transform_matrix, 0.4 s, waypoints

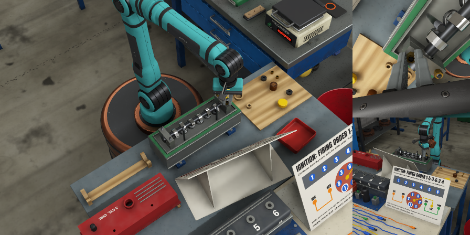R 549 55 165, 0 0 -100, -68 -74 0, 12. Camera 1324 -680 1553, -49 31 -81, 61 79 -7
matrix: 0.735 -0.678 0.003 0.549 -0.678 -0.735 0.000 0.055 0.002 -0.002 -1.000 0.165; gripper: 0.012

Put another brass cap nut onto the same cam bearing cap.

matrix: 0.022 -1.000 0.000 0.548 -1.000 -0.022 -0.002 0.055 0.002 0.000 -1.000 0.164; gripper: 0.000
